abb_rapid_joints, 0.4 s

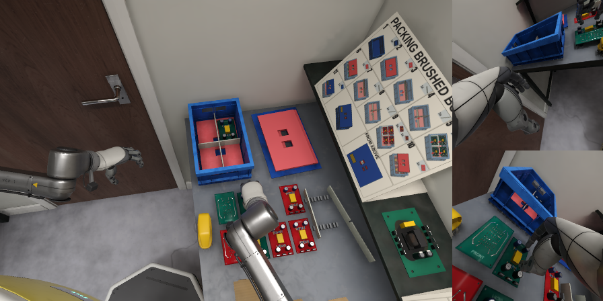R joints 0 48 -35 119 15 -54 26, 500 -303 855, 8 -10 -99, 92 40 3, 20, tips 14 25 134, 17 76 135, 7 47 80, -11 44 71. L joints 33 53 -76 127 11 -58 66, 478 122 900, -3 -5 -100, -88 47 0, 81, tips 11 -3 134, 25 -99 135, 7 -100 135, -12 -100 131. Torso joints 854. Base. Camera 187 -297 1766, 47 12 -88, 25 -97 0
T_ROB_R: MoveAbsJ [-0.1,47.7,-34.6,118.8,14.7,-53.9,25.6], vmax, fine, tool0;
T_ROB_R: g_MoveTo 20.1;
T_ROB_R: Set_thumb [14.4,25.4,134.3];
T_ROB_R: Set_index [16.5,76.1,135.5];
T_ROB_R: Set_middle [7.1,47.2,80.0];
T_ROB_R: Set_ring [-10.7,43.6,71.4];
T_ROB_L: MoveAbsJ [32.9,53.3,-75.6,126.7,11.3,-58.1,66.1], vmax, fine, tool0;
T_ROB_L: g_MoveTo 80.5;
T_ROB_L: Set_thumb [10.8,-2.8,133.7];
T_ROB_L: Set_index [24.8,-99.3,135.2];
T_ROB_L: Set_middle [6.8,-99.7,135.0];
T_ROB_L: Set_ring [-11.7,-99.6,131.4];
Set_torso [854.3];
Set_base [0.0,0.0,0.0];

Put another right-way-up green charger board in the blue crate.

T_ROB_R: MoveAbsJ [-0.2,47.3,-34.7,118.3,14.4,-53.6,25.5], vmax, fine, tool0;
T_ROB_R: g_MoveTo 20.3;
T_ROB_R: Set_thumb [13.9,25.4,134.3];
T_ROB_R: Set_index [16.5,75.8,135.4];
T_ROB_R: Set_middle [7.1,47.4,79.3];
T_ROB_L: g_MoveTo 81.0;
T_ROB_L: Set_thumb [10.4,-1.9,133.6];
T_ROB_L: Set_index [24.7,-99.1,135.2];
T_ROB_L: Set_middle [6.7,-99.9,135.0];
T_ROB_L: Set_ring [-11.7,-99.8,131.4];
Set_base [-0.1,-0.1,0.0];
